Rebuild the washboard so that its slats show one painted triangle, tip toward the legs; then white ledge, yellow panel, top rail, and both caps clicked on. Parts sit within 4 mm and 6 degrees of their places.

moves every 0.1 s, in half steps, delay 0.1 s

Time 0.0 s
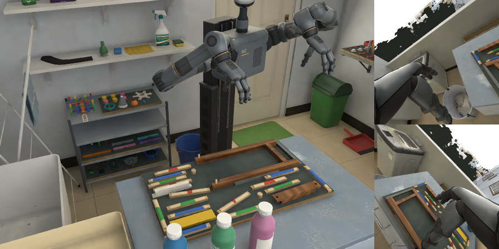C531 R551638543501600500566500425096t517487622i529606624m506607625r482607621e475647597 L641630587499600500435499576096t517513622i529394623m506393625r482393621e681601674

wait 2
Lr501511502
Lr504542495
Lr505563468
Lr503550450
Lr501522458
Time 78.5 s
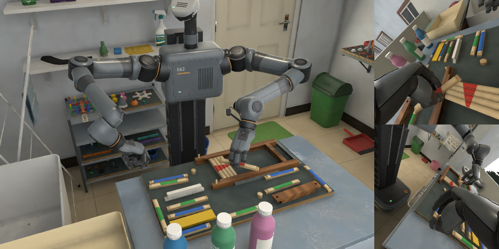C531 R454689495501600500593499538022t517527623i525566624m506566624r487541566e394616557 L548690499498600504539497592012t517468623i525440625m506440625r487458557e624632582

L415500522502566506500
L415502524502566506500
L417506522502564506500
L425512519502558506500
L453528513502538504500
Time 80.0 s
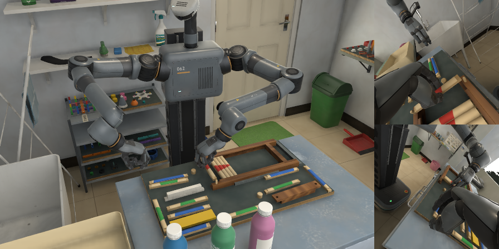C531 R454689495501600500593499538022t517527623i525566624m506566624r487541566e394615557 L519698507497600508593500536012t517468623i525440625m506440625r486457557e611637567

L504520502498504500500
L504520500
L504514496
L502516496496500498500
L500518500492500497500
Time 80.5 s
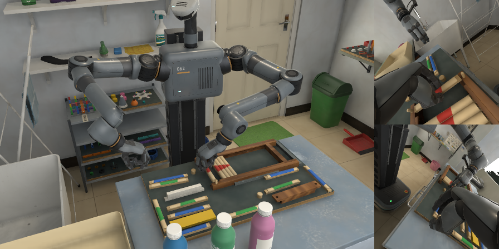C531 R454689495501600500593499538022t517527623i525566624m506566624r487541566e394615557 L519701507497600508594501535012t517468623i525440625m506440625r486457557e611639567

L500518504490500497500
L498518504490500497500
hold
Le500494498
hold
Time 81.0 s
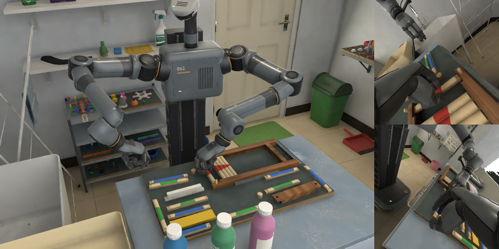C531 R454689495501600500593499538022t517527623i525566624m506566624r487541566e394615557 L519705507499600500594501535012t517468623i525440625m506440625r486457557e612640568

L500504502500500500500
Lt500493498
hold
hold
L500500500503500492500t500496499i500502499m500501499
L498498498507500483500t501500500i500500501m500501500
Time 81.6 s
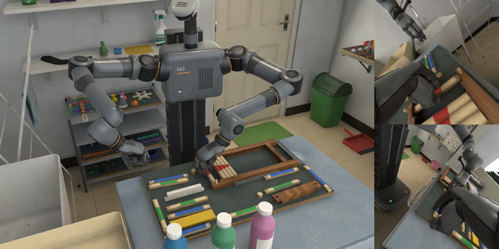C531 R454689495501600500593499538022t517527623i525566624m506566624r487541566e394616557 L519705507499600500594501535012t517468623i525440625m506440625r486457557e612639568

L498494494510498477500t500501500i500499500m500499500
L497492492512498471500t500502500i500498500m500498500
L497490490512498469500t500502500i500498499m500497500
L502490494512498471500t500504500i501494500m500495500r500501502
L525492506509500479500t500502500i500496500r500501505
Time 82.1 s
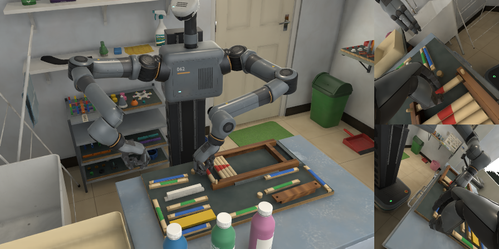C531 R454689495501600500593499538022t517527623i525566624m506566624r487541566e394616557 L519704506522597509591477534016t517471623i525438625m506438625r486457557e603634560

L547496517503500488500r500502506
L554498520r500501505
L545496517r500501504e532484522
L520478501498492500500r500500502e519480513
L495462482494482500500
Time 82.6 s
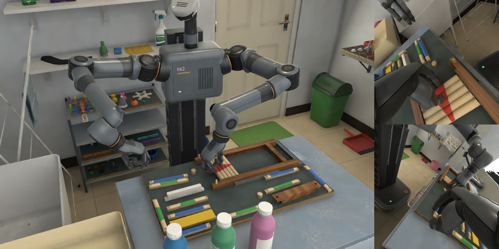C531 R454689495501600500593499538022t517527623i525566624m506566624r487541566e394616557 L530703510531594513588466534023t517473623i525434625m506434625r487460564e606630563

L475468464486466503500
L466484446480450505500r500500501
L464494440478442508500r500500502
L464500438478440508500
L464502438480440507500
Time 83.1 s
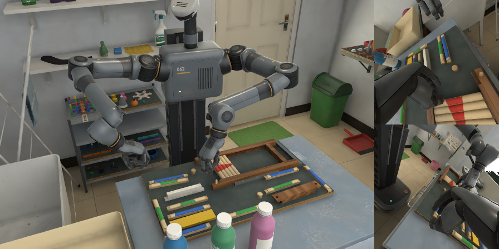C531 R454689495501600500593499538022t517527623i525566624m506566624r487541566e394616557 L525696500525596511573473562023t517473623i525434625m506434625r487460565e603629560

L462500439481440509500e454518473
L462500439483440509500e446516472
L462500439485438509500
L462500439485438511500
L462500439487438511500
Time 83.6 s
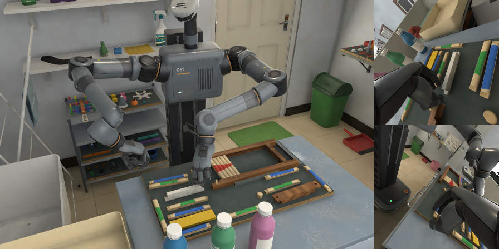C531 R454689495501600500593499538022t517527623i525566624m506566624r487541566e394616557 L515697483513599507528490596023t517473623i525434625m506434625r487460567e589634553

L464504440489438511500
L466508442491442511500e407516485
L475520458493458509500
L484530475494474504500
L495524490498488502500
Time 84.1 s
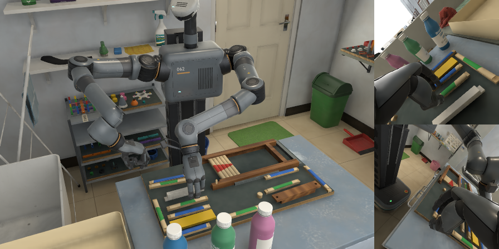C531 R453689495501600500593499538022t517527623i525566624m506566624r487541566e394616557 L504699466500600501470499596023t517473623i525434625m506434625r487459567e567639548

L500508498
hold
hold
hold
L498514500500498500500
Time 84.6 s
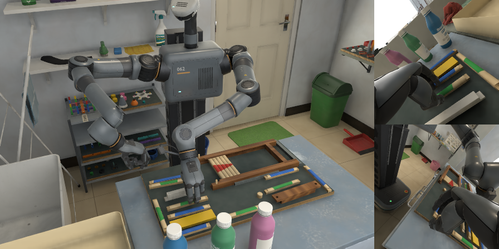C531 R454689495501600500593499538022t517527623i525566624m506566624r487541566e394616557 L503702465499600501465499594023t517473623i525434625m506434625r487460567e564641548

L498526502
L498528502
L500524500
L502516502
hold
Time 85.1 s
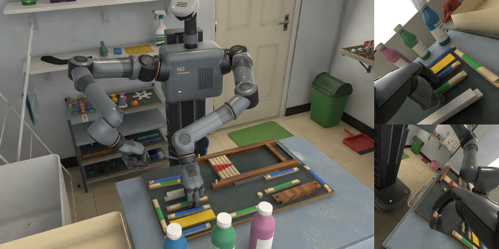C531 R454689495501600500593499538022t517527623i525566624m506566624r487541566e394616557 L503707465499600501465499593022t517473623i525434625m506435624r487460567e562644549

L502506500500500500500
hold
Lt500498500i500504499m500502500
L502504500t500496500i499506499m500504500
L502500500m500504500
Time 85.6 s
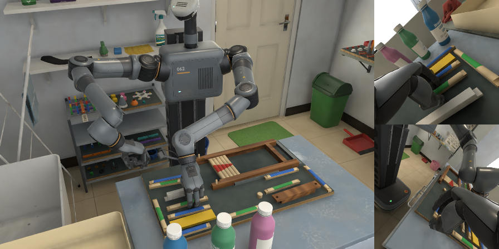C531 R454689495501600500593499538022t517527623i525566624m506566624r487541566e394616557 L503707465499600500465500594022t517473623i525434625m506435624r487460567e563645549

Lt500495500i500504500m500504500
Lt500495500
Lt500498499i500499500m500500499
Lt500494498i500501499m500501499r500500499
Lt500493498i500503499m500503499r500500497
L500496500
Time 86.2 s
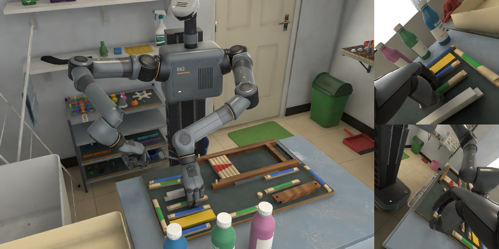C531 R454689495501600500593499538022t517527623i525566624m506566624r487541566e394616557 L503707465499600500465499594014t517470624i525439624m506439624r487460567e563645549

L500476500r500500497
L500450500t501493499i500504499m500504499r500500497e510472495
L502428506500506500500r500500497e522460492
L505422514500514500500t501493498r500500497e536460495
L514448529502536500500e569476505
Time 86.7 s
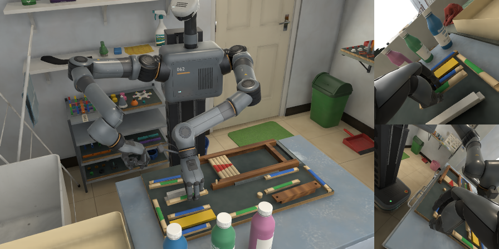C531 R454689495501600500593499538022t517527623i525566624m506566624r487541566e394616557 L503698465499600500466499594012t517468624i525440624m506440624r487459561e566639548

L523482546504556502500r500499497e595490515
L530500554504564504500e604496525
L528500556504566504500e594492529
L526502556504568504500r500499499
L524500556504568504500
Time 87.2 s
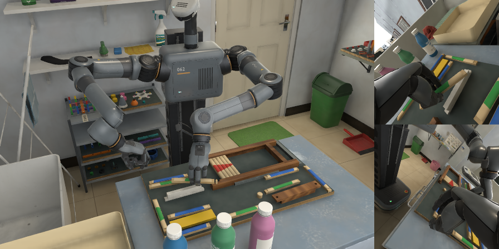C531 R454690495501600500593499538022t517527623i525566624m506566624r487541566e394616557 L508691476498600502508498600012t517468623i525439624m506440624r487458558e589635553

L526500556504566504500
L528500556504566506500
L528502556504568506500
L528502556502566506500
L526506554502564506500
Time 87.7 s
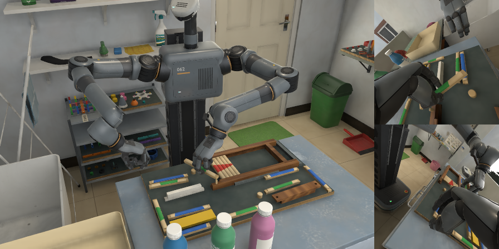C531 R454689495501600500593499538022t517527623i525566624m506566624r487541566e394616557 L515691491497600506566498575012t517468623i525439624m506440624r486458557e606633562

L524516550504560506500
L514530531504538504500
L505540512502516502500
L500530502
hold
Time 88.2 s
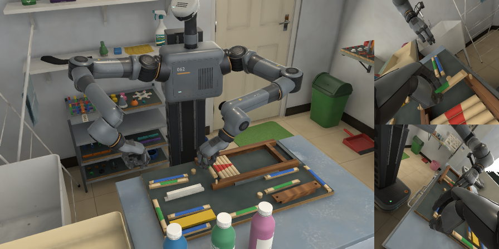C531 R454689495501600500593499538022t517527623i525566624m506566624r487541566e394616557 L521697503496600508593501536012t517468623i525439624m506440624r486458557e610637566

hold
hold
hold
hold
L500502498504506500500
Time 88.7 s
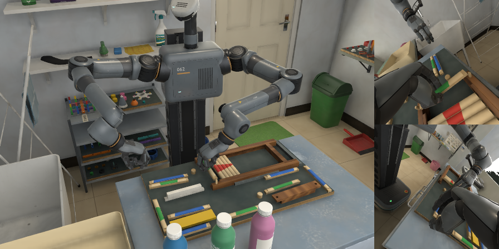C531 R454689495501600500593499538022t517527623i525566624m506566624r487541566e394616557 L521698503496600509593501536012t517468623i525439624m506440624r486458557e610637566

L500506498506512502500
L500512498504510502500e492506495
L500516500e496500496
L502516498
L502514496
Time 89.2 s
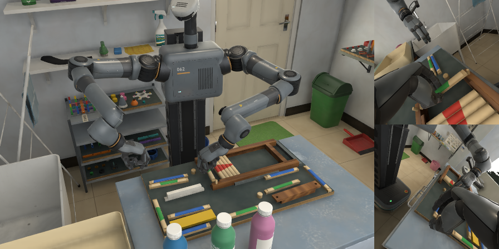C531 R454690495501600500593499538022t517527623i525566624m506566624r487541566e394616557 L521701503496599512595500530012t517468623i525439624m506440624r486458557e608638565

L500514498496500498500
L500518502492500497500
L500518504490500497500
L498514504490500497500
L498508502492500499500
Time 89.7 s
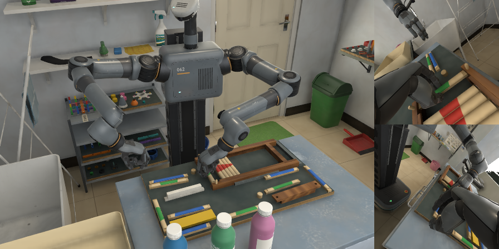C531 R454689495501600500593499538022t517527623i525566624m506566624r487541566e394616557 L521705503498600506595500530012t517468623i525439624m506440624r486458557e608640565

L500504502
hold
hold
hold
R514504475 L498502502503498492500t500495499i500503499m500502499
R530508448500502502500e530514448 L496498504507496481500t500498500i500501500m500501500
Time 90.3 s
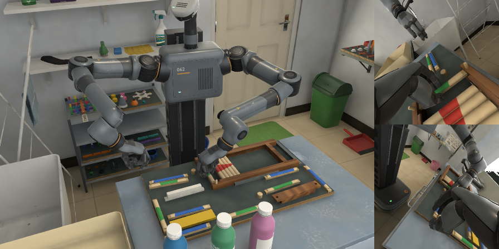C531 R454689495501600500593499538022t517527623i525566624m506566624r487541566e394616557 L521706503498600503595501530012t517469623i525440624m506441624r486458557e609640566

R543512423 L494494506508496473500t500501500i500499500m500499500
R552514408 L491492509508496469500t501501500i500498500
R555514406 L491490509510496467500t501502500i500498500m500498500
R553514406 L499488510508496467500t500503500i500496500m500495500r500500501
R553514404498502502500e599532429 L527490518504496478500t500502500m500495500r500501504
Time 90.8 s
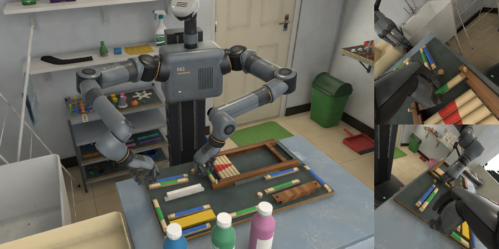C531 R464692477500600501593499537022t517527623i525566624m506566624r487541566e408624539 L520704505519598510592479533015t517470624i525439624m506440624r486458557e601633559

R552516408e614528436 L558496526i500497500r500501505
R545520429e605528452 L576498529500500498500r500501505
R533524456 L578500529
R512516477 L574500531e551482546
L568498529
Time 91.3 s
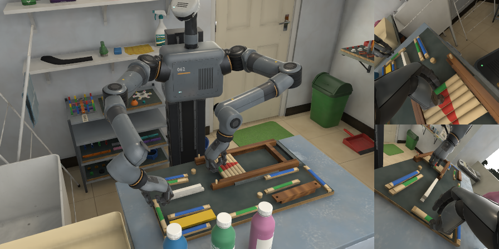C531 R477697455500600501593500537022t517527623i525566624m506566624r487541566e436633524 L533703510532594513588466534022t517472624i525434624m506434624r487459563e610629565

L558498524
L547496519
L529480512
L512458505
L507442516498500506500
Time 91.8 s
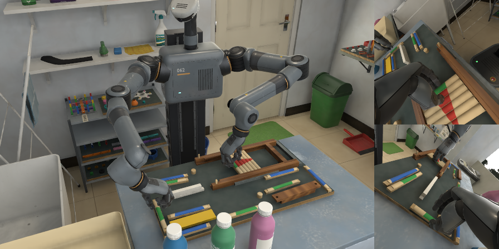C531 R478699453500600500593500536022t517527623i525566624m506566624r487541566e437634524 L549702517532594513588466534022t517472624i525434624m506434625r487459563e619625576

L514438533497498514500r500501502
L528458552493500521500r500501503
L539484565490500527500e550478607
L541496571490500531500
L537500570490500529500
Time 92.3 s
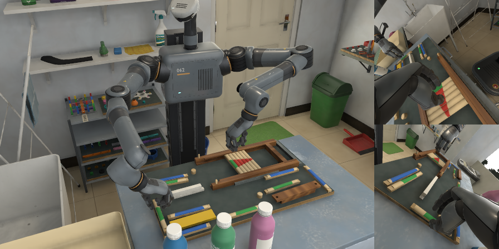C531 R478699453500600501593500536022t517527623i525566624m506566624r487541566e438633524 L554689527518598507592481535022t517473624i525434624m506434624r487460566e629619594

L528502554492500523500
L519500537495500516500
L509502517
hold
hold
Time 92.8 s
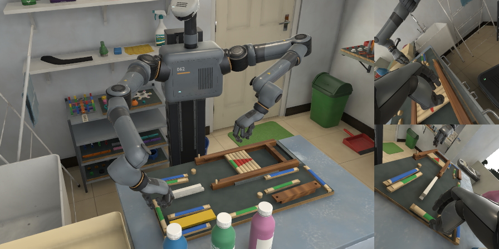C531 R478699453500600500593500536022t517527623i525566624m506566624r487541566e438633524 L560689540499600500593501536022t517473624i525434624m506434624r487460566e633615616

L500500500
R500502500 Lt500497500i500502500m500503500
R502516502 Lt500495500i500504500m500505500
R502534502 Lt500495500m500505500
R500540500 Lt500495500i500504500m500505500
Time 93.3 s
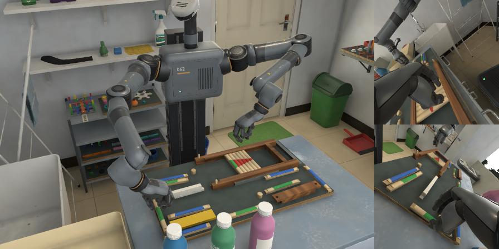C531 R478700453500600500593500536022t517527623i525566624m506566624r487541566e438634524 L561689540499600501593501536017t517470624i525436624m506437625r487460566e633615616

R500538498500502498500 Lt500496500i500504500m500504500
R500522500 Lt500496500i500504500m500503500
Li500501500
Lt500494498i500502499m500503499r500500498
Lt500499500i500501500m500501500r500500501
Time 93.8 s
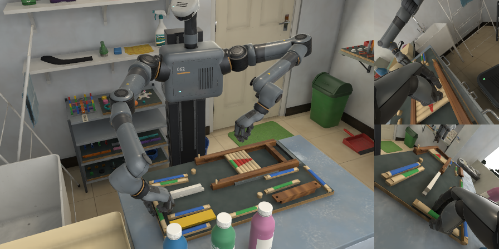C531 R479707453501600500594499535022t517527623i525565624m506566624r487541566e440638523 L561689540499600501593501536005t517464624i525441624m506443625r487460566e633615616

Rt500502500i500499500m500498500 Lt500501500r500500501
R500502500t500504500i500497500m500496500 Li500501501
R498500500m500496500 Lm500499500
Rt500503500i500497500m500495500
Rt500503500i500496500
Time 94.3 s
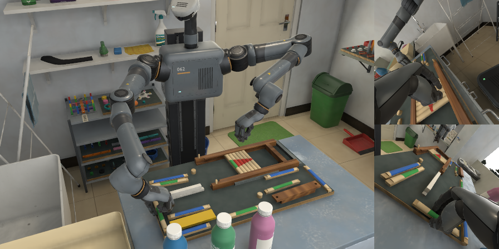C531 R479707453501600500594499535017t517530623i525564624m506563624r487541566e440638524 L561689540499600501593501536004t517463623i524442625m506444624r487460567e633615616

R500500500t500498500m500501500
Rt500501500i500501500m500499499
Rt500506499i500500499m500497499r500500498
R500496498t500508498i500498499m500496499r500500497
R500474500i500497499m500496499
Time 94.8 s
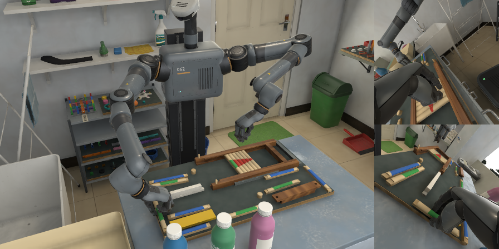C531 R478707453501600500594499535013t517532623i525562624m506561624r487541565e440638524 L561689540499600501593501536004t517463623i524443625m506443624r487460567e633615616

R502448502i500496499m500495498r500500497
R505426508r500500497e468456506
R513420517
R533448542502498500500t501506499m500496499r500500497
R555484566
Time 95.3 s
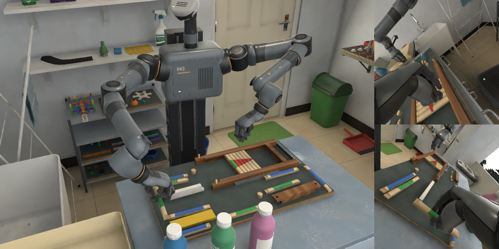C531 R481691456500600500593500536012t517532623i525561624m506560624r487541561e433629525 L561689540499600501593501536004t517463623i524443625m506443624r487460567e633615616

R564500578504498502500e457482519
R564500582504498502500r500501498e469480514
R564498582504498500500e475482514
R564498580504498500500e485484509
R564500580504498500500i500498500r500501499e492488505
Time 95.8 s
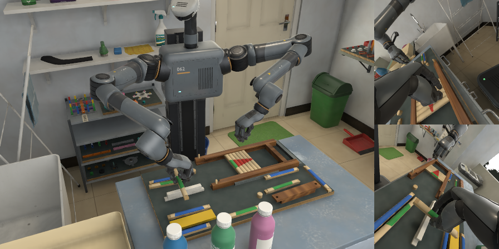C531 R496690475499600503593500537012t517532623i525561624m506560625r487541558e422624530 L561689540499600501593501536004t517463623i524443625m506443624r487460567e633615616

R564500580504498500500e498488502
R566500582504498500500
R566500580504498500500
R562504578504498502500
R555512572
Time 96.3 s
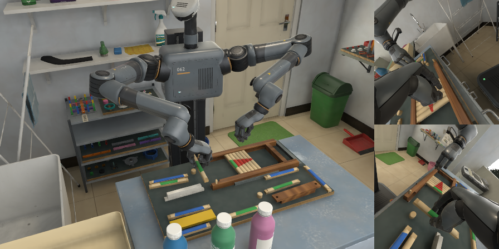C531 R515690500497600507592500539012t517532623i525562624m506560625r486542557e422621530 L561689540499600501593501536004t517463623i524443625m506443624r487460567e633615616

R535528544502500500500e517502491
R513540517
R502530502
hold
R498500500
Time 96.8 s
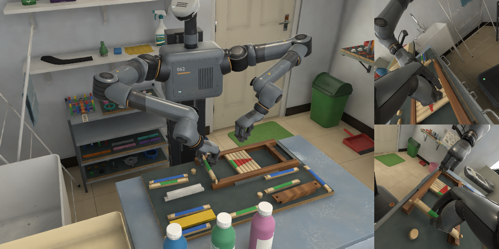C531 R521697508497600508592500539012t517532623i525562624m506560625r486542557e426622528 L561689540499600501593500536004t517463623i524443625m506443624r487460567e633615616

hold
hold
hold
hold
R500500500500494498500
R500502500502490498500
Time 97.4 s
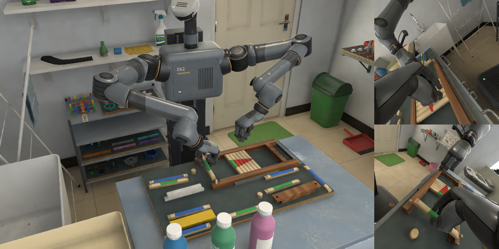C531 R521697508497600508592500539012t517532623i525562624m506560625r486542557e425622528 L561689540499600501593501536004t517463623i524443625m506443624r487460567e633615616

R500510500
R500516500t499506498m500496498
R500518498
R500514496498500500500
R500516498496500498500
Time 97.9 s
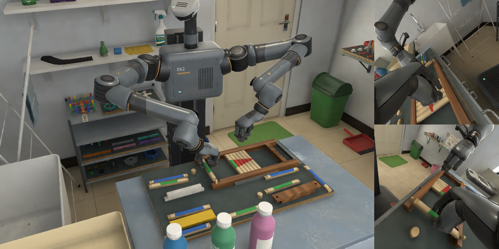C531 R521700508497600509590499543012t517532623i525561624m506560624r486542557e426625528 L561689540499600501593501536004t517463623i524443625m506443624r487460567e633615616

R500518500492500497500
R500520500490500497500
R498518502490500497500
R498510502492500497500
hold
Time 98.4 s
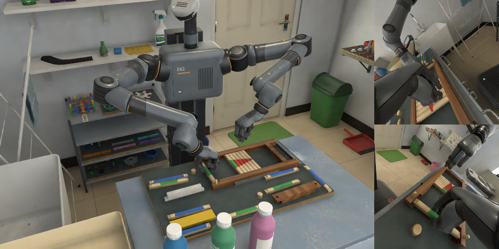C531 R521705508500600502590500543012t517532623i525562624m506560624r486542557e425626528 L561689540499600501593501536004t517463623i524443625m506443624r487460567e633615616

hold
hold
hold
R526502502502500500500t500503499i500499499m500498499
R554502504t500501500i500500501m500499500e545500481
R573500513t499500500i500501500m500501500
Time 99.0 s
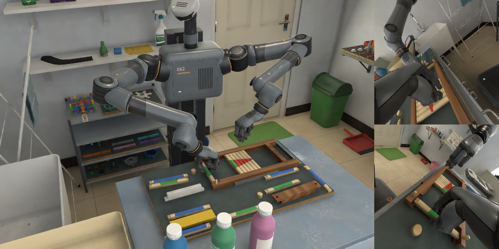C531 R523705509501600501590499543013t517531623i525562624m506559624r486542557e426627528 L560689540499600501593500536004t517463623i524443625m506443624r487460567e633615616

R578500523t499501500i500499500
R570500525i500498499
R554494522
R529472512e524484494 L498498500
R510446503i500498499e500468502
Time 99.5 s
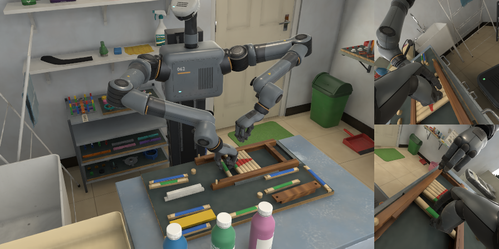C531 R541705514500600501590500543015t516530624i525563625m506560624r486542557e440627523 L561689540499600501593501536004t517463623i524443625m506443624r487460567e633615616

R500420500i500499500m500502501r500499502e490462505
R500406502t501500500r500499505e486462507
R500402500i500501500r500499505e487460509
R500402500i500501500r500499506e493460509
R500400500r500499505e497462508
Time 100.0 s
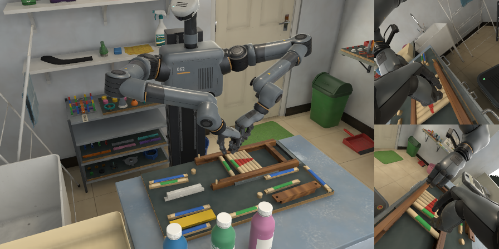C531 R542684514501600501590499543014t517531623i525562624m506562625r487541561e438617524 L561689540499600501593501536004t517463623i524443625m506443624r487460567e633615616

R498402496e493464511 L496500498500498500500
R479414487r500500502e483470513 L477502488500488500500
R458432475502502500500e469478516 L458504477500478500500
R450460471 L452504475500474500500e502530468
R452488473500502500500 L452504477498476500500e504564474
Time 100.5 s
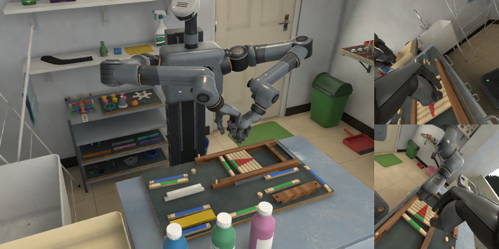C531 R539661513500600501590499544014t517531623i525563624m506562625r487540566e434608528 L558690538499600501591500542004t517463623i524443625m506443624r487460567e633617612

R456500475500502502500 L456504477498476500500e504580474
R458500475500502502500 L460502477498476500500e498566466
R444500468500502500500 L446504470498468500500
R421502455500504500500 L423508459498458500500
R406502447 L406508451498452500500
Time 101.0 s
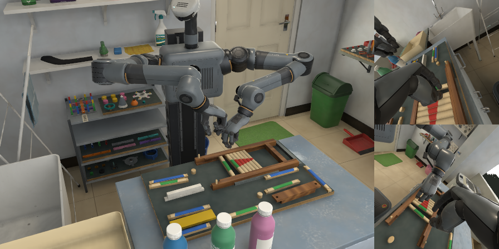C531 R525658504501600500591499541014t517531623i525563624m506562625r487540567e425609531 L544691530499600501576500565004t517463623i524443625m506443624r487460567e632634601

R406502445500504500500e462500523 L404506449498452500500
R423500455500504500500 L406506451498452500500
R444498468 L408508452498450500500
R467500482500502502500 L411510454496450500500
R487500493 L408508452496450500500e386528418
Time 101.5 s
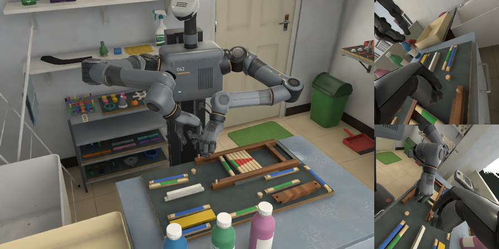C531 R503658491502600500592498538014t517531623i525563624m506562625r487540567e415610537 L518693516499600500539500592004t517463623i524443625m506443624r487460567e613653574

L408508452498452500500e378516426
L408508452498452498500e373500435
L408510452498452498500e368492447
L410510452498452500500e365490461
L427516463498460500500
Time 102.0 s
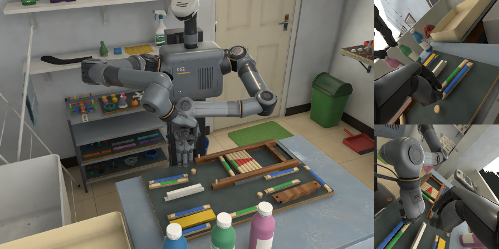C531 R501658490501600500593499538014t517531623i525563624m506562625r487540567e415611537 L494695503500600499493501600004t517463623i524443625m506443624r487460567e580657555

L452522477498474500500
L477520488498486500500
hold
hold
hold
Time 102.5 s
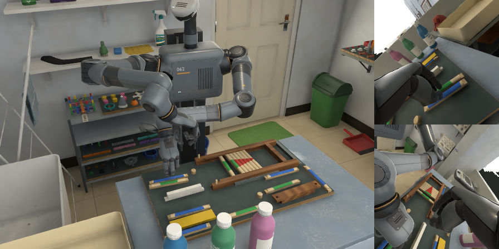C531 R501658490501600500593499538014t517531623i525563624m506562625r487540567e415611537 L482699496500600498471502596004t517463623i524443625m506443624r487460567e561657552

L498500500
hold
hold
hold
Rt500496500i500503500m500504500 L502514502
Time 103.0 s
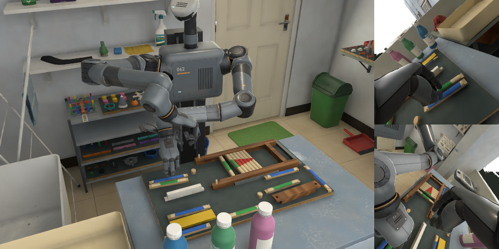C531 R501658490501600500593499538014t517531623i525563624m506562625r487540567e415611537 L482699496500600498471502596004t517463623i524443625m506443624r487460567e561657552

L500526502
Ri500503500 L500528502
L498524504
L495514516
L490504529
